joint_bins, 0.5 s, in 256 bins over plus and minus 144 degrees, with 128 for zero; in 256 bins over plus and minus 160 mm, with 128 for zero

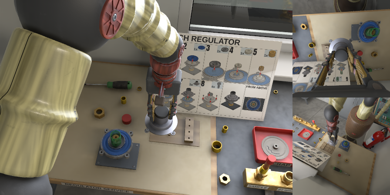R joints 22 8 35 99 0 38 -19, 502 -195 185, 1 -1 -100, 6 100 -1, 43. Torso joints 253. Camera -37 -179 950, 61 4 -79, 7 -100 1

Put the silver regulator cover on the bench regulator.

119 120 129 137 128 127 137 66 128
